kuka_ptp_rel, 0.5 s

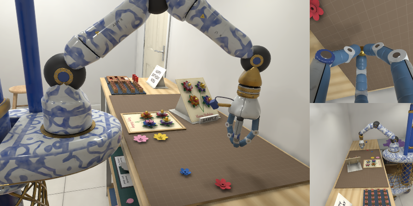R joints 0 42 -28 86 22 57 -74, 557 -172 99, 0 0 -100, 77 64 0, 7, tips 0 -10 146, 11 6 146, -10 6 146. Torso joints 511. Base. Camera 129 -652 402, 29 90 -32, 96 -28 7

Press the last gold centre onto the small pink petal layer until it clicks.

PTP_REL {A1 -14.29, A2 -11.87, A3 -0.45, A4 20.51, A5 -3.29, A6 -9.81, A7 11.02}
GRIP(0.0)
